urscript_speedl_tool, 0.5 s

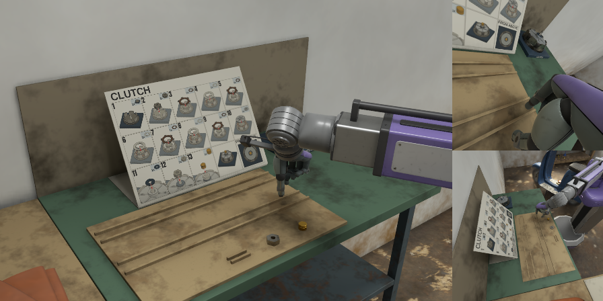R 143 573 986, 0 100 1, 33 -1 94, 21, tips 15 20 122, 15 75 123, 6 36 87, -9 31 79, -18 32 71. Base. Camera 656, 0 44 90, 100 -1 0

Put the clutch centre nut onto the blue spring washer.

speedl(in_tool([-0.020, -0.192, 0.043, -0.01, 0.00, 0.16]), a=5)
rq_move(197)
set_thumb([0.000, 0.000, 0.000])
set_index([0.000, 0.000, 0.000])
set_middle([0.000, 0.000, 0.000])
set_ring([0.000, 0.000, 0.000])
set_little([0.000, 0.000, 0.000])
set_base([0.000, 0.000, 0.000])
